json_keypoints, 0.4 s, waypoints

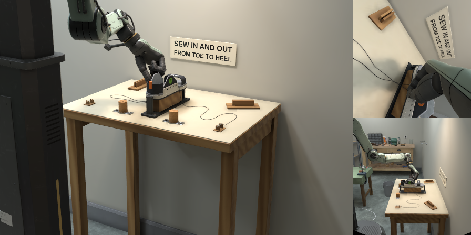R 585 93 887, -27 -47 -84, 96 -24 -17, 0, tips 18 47 149, 22 62 150, 8 53 82, -13 49 73. Base. Camera -889 -977 1380, 79 52 -33, 55 -83 1
{"arm": {"points": [617.7, 150.0, 987.8, 575.8, 95.8, 888.8, 595.0, 91.0, 885.4], "thumb": [18.0, 47.2, 148.9], "index": [22.3, 62.2, 150.4], "middle": [8.2, 52.6, 81.6], "ring": [-13.4, 49.5, 73.2]}, "base": [0.0, 0.0, 0.000]}

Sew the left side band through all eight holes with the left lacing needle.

{"arm": {"points": [618.2, 150.5, 987.2, 574.9, 96.6, 888.4, 596.8, 91.2, 884.5], "thumb": [19.2, 40.2, 148.5], "index": [20.5, 73.5, 149.9], "middle": [8.2, 52.5, 89.4], "ring": [-13.4, 48.3, 79.5]}}
